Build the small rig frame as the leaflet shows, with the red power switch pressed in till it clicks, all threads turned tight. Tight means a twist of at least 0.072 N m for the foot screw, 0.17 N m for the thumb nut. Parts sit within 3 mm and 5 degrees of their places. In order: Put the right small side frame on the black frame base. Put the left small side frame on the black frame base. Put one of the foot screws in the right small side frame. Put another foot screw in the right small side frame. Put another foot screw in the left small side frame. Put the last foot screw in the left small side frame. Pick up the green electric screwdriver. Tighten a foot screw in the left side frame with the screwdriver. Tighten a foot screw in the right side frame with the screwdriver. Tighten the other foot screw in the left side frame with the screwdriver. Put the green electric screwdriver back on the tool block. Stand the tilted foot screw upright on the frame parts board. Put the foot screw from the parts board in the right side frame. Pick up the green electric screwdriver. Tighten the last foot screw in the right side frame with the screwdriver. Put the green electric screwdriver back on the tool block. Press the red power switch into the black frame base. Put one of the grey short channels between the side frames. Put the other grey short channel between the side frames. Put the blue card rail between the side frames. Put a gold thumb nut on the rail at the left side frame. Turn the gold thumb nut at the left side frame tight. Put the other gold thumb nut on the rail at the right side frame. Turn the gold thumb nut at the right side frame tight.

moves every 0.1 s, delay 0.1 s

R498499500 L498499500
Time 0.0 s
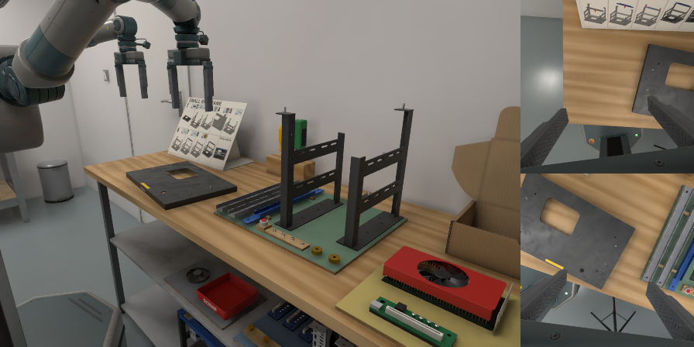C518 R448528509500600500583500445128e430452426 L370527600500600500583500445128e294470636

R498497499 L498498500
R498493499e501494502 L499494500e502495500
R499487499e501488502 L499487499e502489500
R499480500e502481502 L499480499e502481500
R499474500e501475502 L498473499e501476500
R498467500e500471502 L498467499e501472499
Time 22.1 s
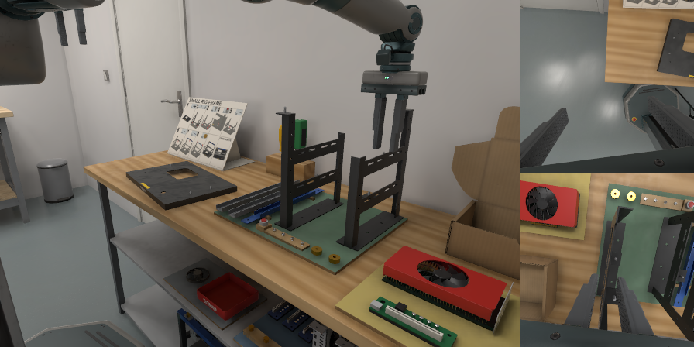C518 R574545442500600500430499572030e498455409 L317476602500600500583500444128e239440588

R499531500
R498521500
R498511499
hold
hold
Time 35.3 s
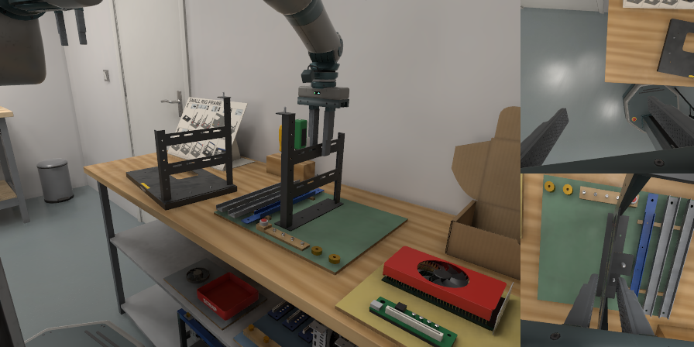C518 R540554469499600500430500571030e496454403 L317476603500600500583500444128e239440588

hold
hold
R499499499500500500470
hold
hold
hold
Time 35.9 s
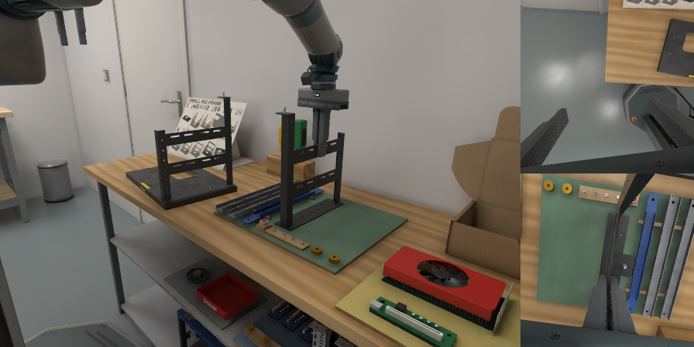C518 R540555469500600500430500572002e496454404 L317476603500600500583500444128e239440588

R499498500
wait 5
R499497500
hold
hold
R499489500
R498479502
R495465512500496500500
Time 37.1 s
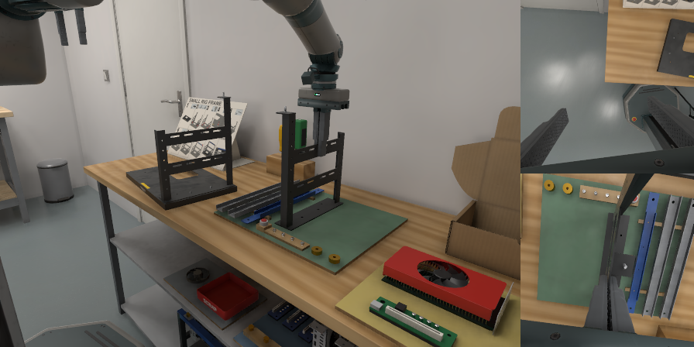C518 R540553470500600500430500571002e496454403 L317476603500600500583500444128e239440588

R492456524500490500500
R488450538500482500500e504482522
R485449548500475500500e505480530
R483450553500471500500e505478536
R482451555500469499500
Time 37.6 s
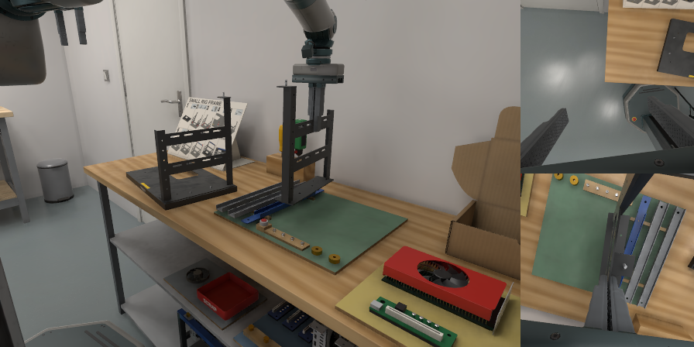C518 R537536483500600500415500553002e498448410 L317476603500600500583500444128e239440588

R479453556500468500500
R476456556501467500500
R470460556501467500500
R465465556501467500500
R458472555500468500500e498483545
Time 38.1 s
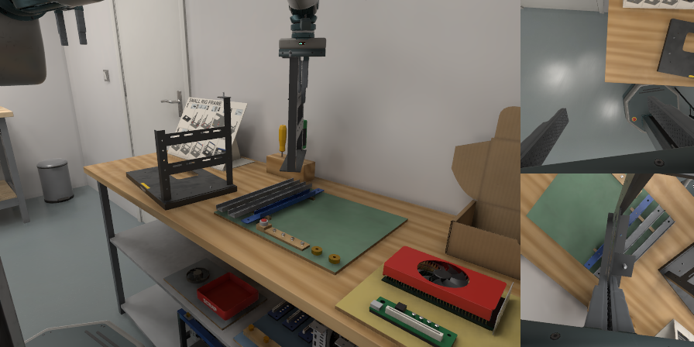C518 R527520505500600500401500511002e499441425 L317476603500600500583500444128e239440588

R453478553500468500500e497484545
R447484551500468500500e496487544
R443489548500467500500e495490543
R441494545500467500500e494493543
R439497543500467500500e493495544
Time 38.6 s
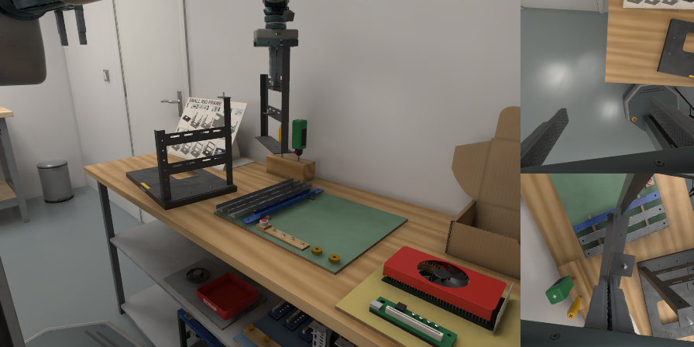C518 R508515526500600500406500467002e497436441 L317477603500600500583500444128e239440588

R439499542500467500500e492497545
R438500542500468500500e490497548
R438500541500468501500e488498550
R438501541500467501500e486499550
R437501540500467500500e484500551
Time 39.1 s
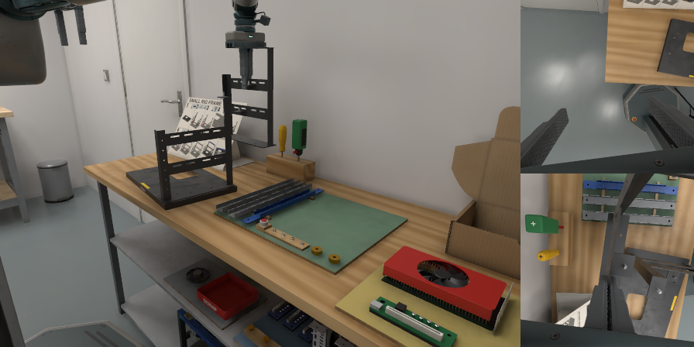C518 R487515541500600500426500433002e495434455 L317476603500600500583500444128e239440588

R437503538500467500500e482501551
R435504536500468500500e480502551
R434506533500468500500e478503551
R433508530500467500500e476505551
R432510527500467500500e475507549
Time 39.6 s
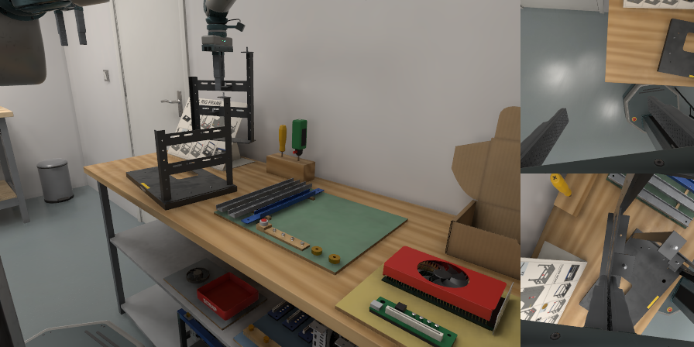C518 R462517556500600500462500407002e488434474 L316477603500600500583500444128e238440588

R432513524500467500500e473508548
R431514522500468501500e472510546
R431516519500468501500e470512546
R430517517500468500500e469513544
R431517515500467500500e466513544
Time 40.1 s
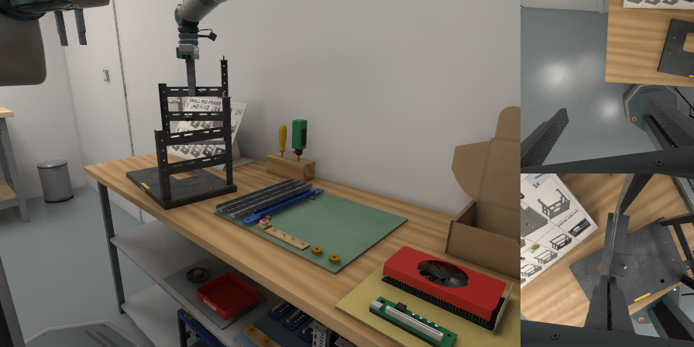C518 R435524566500600500506500400002e478437492 L316477603500600500583500444128e238440588

R430518514500467500500e464514543
R430518514500467500500e461517543
R431518515501468500500e458516542
R435523513500473501500e459520539 Le501497500
R443528512500479501500e461522534
